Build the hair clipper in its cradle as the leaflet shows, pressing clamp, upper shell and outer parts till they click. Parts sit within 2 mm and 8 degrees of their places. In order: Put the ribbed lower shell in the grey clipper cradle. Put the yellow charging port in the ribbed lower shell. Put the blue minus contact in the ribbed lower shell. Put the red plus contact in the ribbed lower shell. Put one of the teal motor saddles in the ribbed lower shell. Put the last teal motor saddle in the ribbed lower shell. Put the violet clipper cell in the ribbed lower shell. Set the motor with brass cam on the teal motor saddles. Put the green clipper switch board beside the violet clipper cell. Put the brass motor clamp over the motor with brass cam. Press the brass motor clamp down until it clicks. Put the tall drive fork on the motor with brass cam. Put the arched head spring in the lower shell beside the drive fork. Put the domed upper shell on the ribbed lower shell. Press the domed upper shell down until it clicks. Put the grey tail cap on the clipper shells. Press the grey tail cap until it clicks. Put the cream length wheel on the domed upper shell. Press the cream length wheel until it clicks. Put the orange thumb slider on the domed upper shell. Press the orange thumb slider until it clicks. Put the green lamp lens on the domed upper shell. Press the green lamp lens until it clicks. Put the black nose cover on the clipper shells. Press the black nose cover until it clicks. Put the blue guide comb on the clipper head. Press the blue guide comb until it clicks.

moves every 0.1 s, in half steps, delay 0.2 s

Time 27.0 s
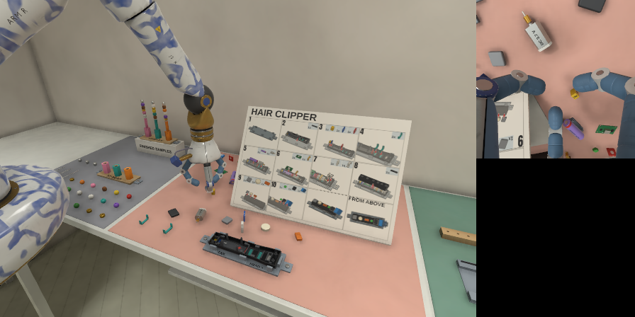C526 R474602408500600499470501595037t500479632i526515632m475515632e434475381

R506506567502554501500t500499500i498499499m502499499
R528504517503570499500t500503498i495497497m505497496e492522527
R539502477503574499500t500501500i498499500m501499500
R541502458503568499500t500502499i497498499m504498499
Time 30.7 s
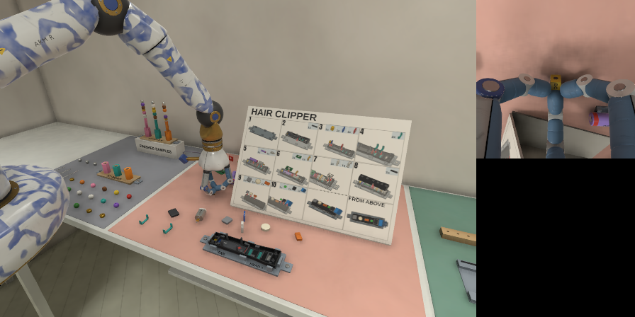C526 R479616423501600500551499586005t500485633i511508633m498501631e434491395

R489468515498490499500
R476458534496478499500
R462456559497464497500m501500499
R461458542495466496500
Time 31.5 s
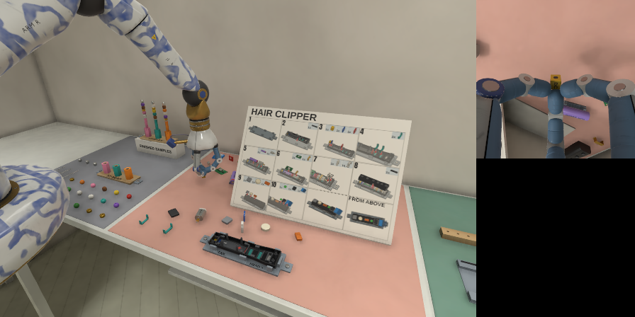C526 R471604430504600496530503595004t500485633i512508633m499501631e424482397

R532500380492540498500
R530502379492540498500
R530502379492540498500
R531506384492538498500
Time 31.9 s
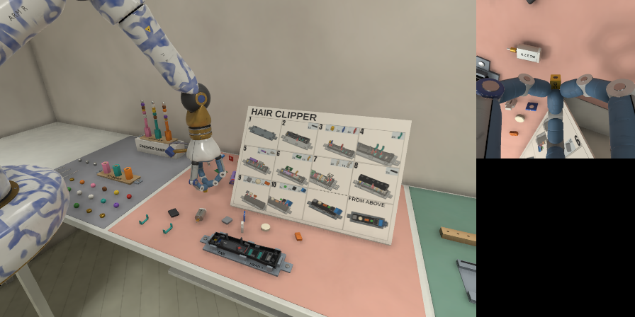C526 R476602403506599489554506584004t500485633i512508633m499501631e426476391

R529508388492536499500
R525512401494532500500
R519518420494528500500
R513524445496518499500
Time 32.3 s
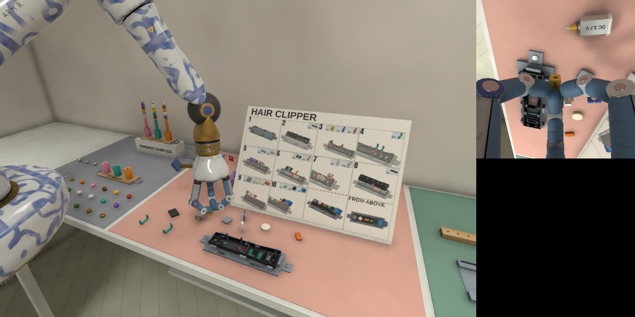C526 R482603381504599484573508568004t500485633i512508633m499500631e431475385

R508530475498508499500
R502524492
R500512500
Rt500504498m501501500
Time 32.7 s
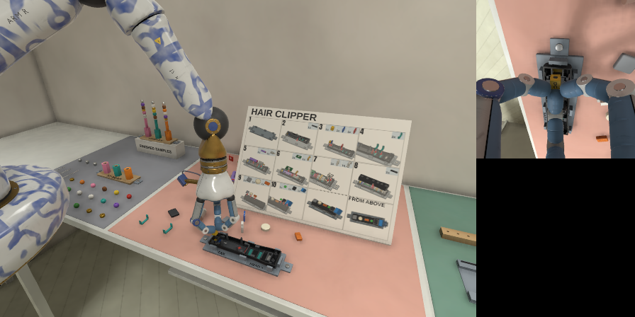C526 R485609368501598481582510556004t500485633i512508633m499500631e437479381

hold
Rm501500499
R501500498501502504500
R501500496504502514500
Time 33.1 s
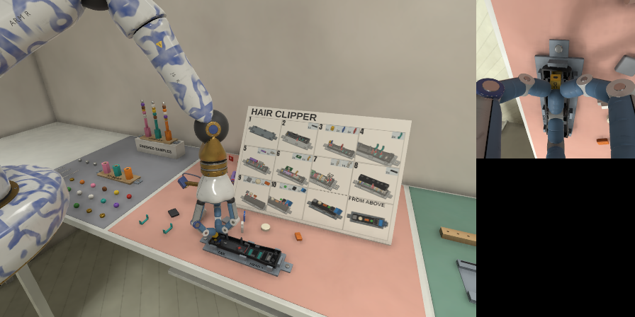C526 R485610368501598481582510556004t500485633i512508633m499501631e438481382

R503502497506502514500
R503502499504502508500
R499504502
R498504499
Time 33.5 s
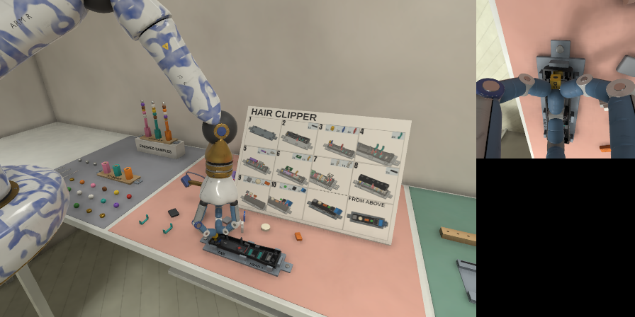C526 R485610368494598483582514555004t500485633i512508633m499501630e441482379

R498504499e499506508
R499504502
R499504504
R499504504
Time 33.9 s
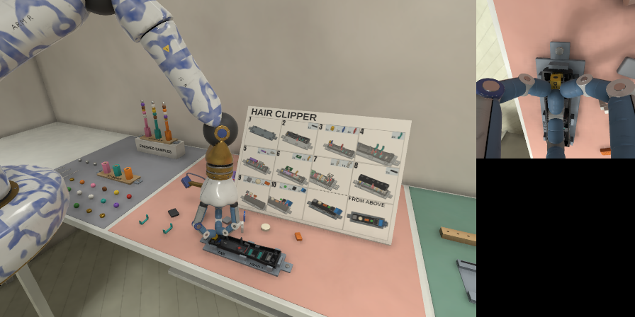C526 R484611368493598484582515555004t500485633i512508633m499501630e441483379

R499504502
hold
R503502499
hold
